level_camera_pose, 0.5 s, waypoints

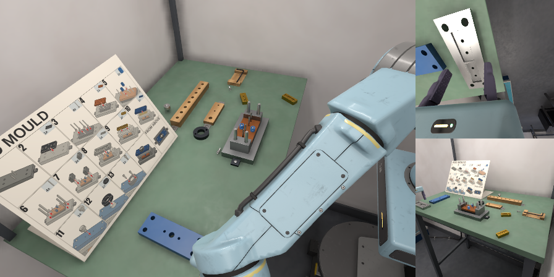R 23 523 139, 8 99 15, 88 0 -47, 65. Camera 570, -5 71 70, 100 6 0
R506631285508599515588500453065

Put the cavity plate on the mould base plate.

R506636286508599515588500453065
